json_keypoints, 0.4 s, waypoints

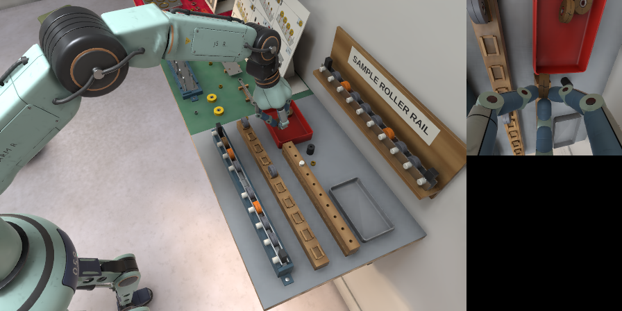R 674 96 116, 22 -12 -97, 82 -51 25, 8, tips 0 -16 146, 11 7 146, -7 4 144. Base. Camera 363 -402 778, 19 55 -81, 92 -39 -5
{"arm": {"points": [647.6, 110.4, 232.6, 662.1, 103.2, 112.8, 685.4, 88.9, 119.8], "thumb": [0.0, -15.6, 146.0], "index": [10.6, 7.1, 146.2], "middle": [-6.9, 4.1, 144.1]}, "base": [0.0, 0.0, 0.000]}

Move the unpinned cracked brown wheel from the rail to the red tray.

{"arm": {"points": [699.9, 138.0, 216.0, 728.3, 140.7, 99.0, 744.6, 130.4, 104.4], "thumb": [0.0, -12.2, 144.1], "index": [6.5, 2.1, 144.1], "middle": [-6.4, 3.9, 143.9]}, "base": [0.1, 0.0, 0.000]}
